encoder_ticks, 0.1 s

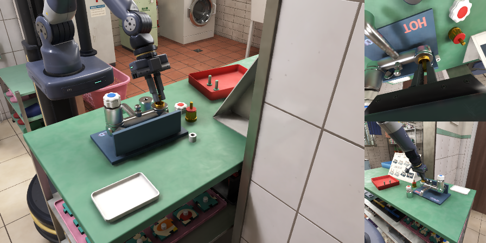R joints -14 36 91 -18 26 31, 595 104 118, 48 -2 -88, 5 100 0, 10. Torso joints 526. Base. Camera 1280 -358 552, -66 53 -54, 63 78 1
1887,2462,3081,1844,2348,2405,10,526,0,0,2048

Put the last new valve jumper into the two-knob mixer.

1886,2464,3081,1841,2348,2411,0,525,0,0,2048
